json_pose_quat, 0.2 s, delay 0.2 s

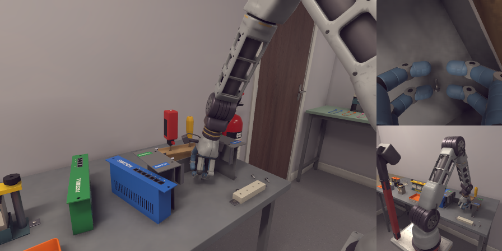R 810 -28 24, 23 11 -97, 85 -51 15, 18, tips 18 -17 131, 18 17 131, -18 17 131, -18 -17 131. Base. Camera 336 412 377, 74 -61 -27, -63 -78 3
{"arm": {"position": [0.810, -0.028, 0.024], "rotation": [0.013, 0.859, 0.496, 0.129], "gripper": 0.018, "thumb": [0.018, -0.017, 0.131], "index": [0.018, 0.017, 0.131], "middle": [-0.018, 0.017, 0.131], "ring": [-0.018, -0.017, 0.131]}, "base": [0.000, 0.000, 0.000]}

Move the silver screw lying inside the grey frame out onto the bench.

{"arm": {"position": [0.810, -0.029, 0.003], "rotation": [0.013, 0.859, 0.495, 0.130], "gripper": 0.005, "thumb": [0.018, -0.011, 0.131], "index": [0.018, 0.009, 0.131], "middle": [-0.018, 0.010, 0.131], "ring": [-0.018, -0.009, 0.131]}}
